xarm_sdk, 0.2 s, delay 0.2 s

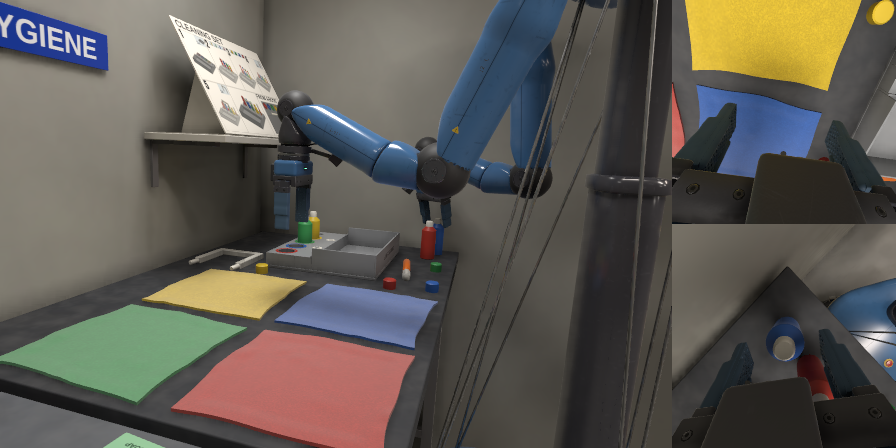R 264 -403 106, -17 -24 -96, -82 57 0, 70. L 513 141 161, 0 0 -100, 0 -100 0, 94. Base. Camera 149 1000 312, 29 -94 -17, -95 -31 4
right.set_servo_cartesian([263.8, -402.9, 105.6, 179.8, -16.9, -124.8])
right.set_gripper_position(634)
left.set_servo_cartesian([513.1, 140.6, 161.5, 180.0, -0.1, 0.0])
left.set_gripper_position(850)
base.move(0.0, 0.0, 0.0)

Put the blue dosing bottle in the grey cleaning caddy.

right.set_servo_cartesian([259.3, -408.9, 70.3, 179.8, -17.4, -125.2])
right.set_gripper_position(563)
left.set_servo_cartesian([513.2, 140.6, 161.4, 180.0, -0.2, 0.0])
base.move(0.1, 0.0, 0.0)
